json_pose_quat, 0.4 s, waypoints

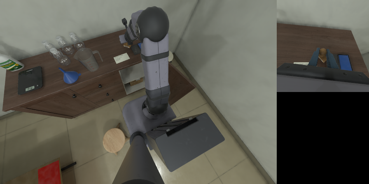R 653 -65 880, 71 -7 -70, -9 -100 0, 30. Camera -8 125 1431, 34 -15 -93, -41 -91 0
{"arm": {"position": [0.653, -0.065, 0.880], "rotation": [0.020, 0.920, -0.041, 0.389], "gripper": 0.030}}

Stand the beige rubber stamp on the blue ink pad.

{"arm": {"position": [0.628, -0.157, 0.889], "rotation": [0.109, 0.887, -0.252, 0.371], "gripper": 0.000}}
